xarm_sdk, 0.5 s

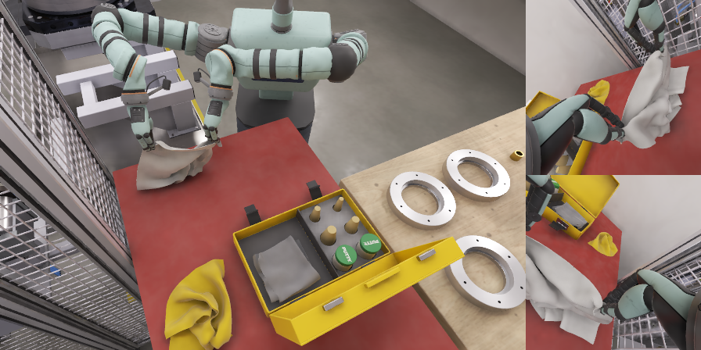R 495 -344 158, 0 0 -100, 99 15 0, 0, tips 14 31 105, 18 43 105, 7 42 106. L 451 -178 154, 0 -1 -100, -99 15 0, 0, tips 13 -35 105, 19 -44 105, 2 -38 105. Base. Camera 1039 -32 792, -59 0 -81, -5 100 3
right.set_servo_cartesian([494.7, -344.1, 157.5, 180.0, -0.2, 98.6])
right.set_gripper_position(0)
right.move_thumb(13.7, 31.4, 105.4)
right.move_index(17.7, 42.6, 105.5)
right.move_middle(7.1, 42.4, 105.7)
left.set_servo_cartesian([450.9, -178.3, 153.6, -179.8, -0.3, -98.7])
left.set_gripper_position(0)
left.move_thumb(13.0, -34.6, 104.8)
left.move_index(18.8, -44.1, 105.4)
left.move_middle(2.2, -38.5, 104.6)
base.move(0.0, 0.0, 0.0)

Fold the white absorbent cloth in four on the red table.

right.set_servo_cartesian([486.5, -311.5, 217.0, 180.0, -0.3, 97.0])
right.move_thumb(15.8, 62.2, 90.4)
right.move_index(15.9, 25.0, 96.6)
right.move_middle(3.8, 32.1, 99.8)
left.set_servo_cartesian([434.3, -141.5, 215.6, -179.9, -0.1, -95.2])
left.move_thumb(16.4, -62.1, 90.4)
left.move_index(15.7, -26.2, 96.4)
left.move_middle(3.9, -31.2, 99.9)
base.move(-0.1, 0.0, 0.0)
